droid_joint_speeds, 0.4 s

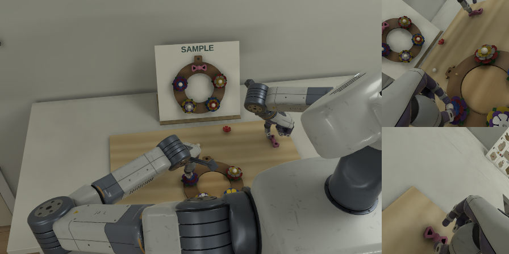R joints 78 14 -102 70 -119 102 -37, 599 -144 48, 0 0 -100, 10 -100 0, 17, tips 14 24 125, 15 70 125, 7 43 74, -10 40 66, -21 39 59. L joints 40 57 -63 122 40 -58 36, 469 171 62, 0 0 -100, -87 50 0, 2, tips 16 -34 124, 16 -58 125, 6 -45 66, -10 -41 59, -21 -41 54. Torso joints 768. Base. Camera -257 317 1006, 69 -13 -71, -16 -99 3

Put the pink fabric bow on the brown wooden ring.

[-0.07, -0.04, -0.03, -0.09, -0.03, -0.08, 0.00, 0.82, 0.000, 0.000, 0.000, 0.000, 0.000, 0.000, 0.000, 0.000, 0.000, 0.000, 0.000, 0.000, 0.000, 0.000, 0.000, -0.03, -0.01, -0.01, -0.03, -0.03, 0.03, 0.00, 1.00, 0.000, 0.000, 0.000, 0.000, 0.000, 0.000, 0.000, 0.000, 0.000, 0.000, 0.000, 0.000, 0.000, 0.000, 0.000, 0.000, 0.000, 0.000, 0.000]
